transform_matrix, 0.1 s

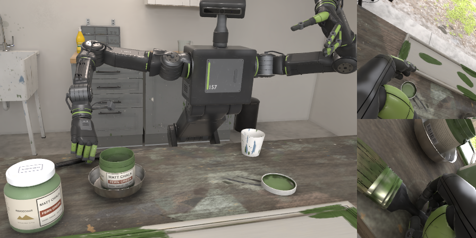R 378 -558 797, 7 -21 -98, 95 32 0, 4, tips 18 32 106, 18 58 108, 6 43 68, -10 40 61, -21 40 55. L 468 105 1201, 19 -86 -47, -85 -38 36, 96, tips 15 12 123, 21 -106 124, 4 -106 125, -13 -107 122, -28 -104 102. Camera 1247 -472 1251, -91 22 -34, 22 97 4
right matrix: -0.312 0.948 0.066 0.378 0.924 0.319 -0.211 -0.558 -0.221 -0.004 -0.975 0.797; gripper: 0.004; thumb: 0.018 0.032 0.106; index: 0.018 0.058 0.108; middle: 0.006 0.043 0.068; ring: -0.010 0.040 0.061; little: -0.021 0.040 0.055
left matrix: 0.491 -0.851 0.185 0.468 -0.337 -0.381 -0.861 0.105 0.804 0.360 -0.474 1.201; gripper: 0.096; thumb: 0.015 0.012 0.123; index: 0.021 -0.106 0.124; middle: 0.004 -0.106 0.125; ring: -0.013 -0.107 0.122; little: -0.028 -0.104 0.102

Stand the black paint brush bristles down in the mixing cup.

right matrix: -0.312 0.948 0.067 0.379 0.924 0.319 -0.211 -0.558 -0.221 -0.004 -0.975 0.800; gripper: 0.002; thumb: 0.017 0.033 0.105; index: 0.019 0.054 0.106; middle: 0.006 0.044 0.067; ring: -0.010 0.041 0.060; little: -0.021 0.040 0.054
left matrix: 0.490 -0.852 0.186 0.468 -0.336 -0.381 -0.861 0.105 0.804 0.360 -0.473 1.201
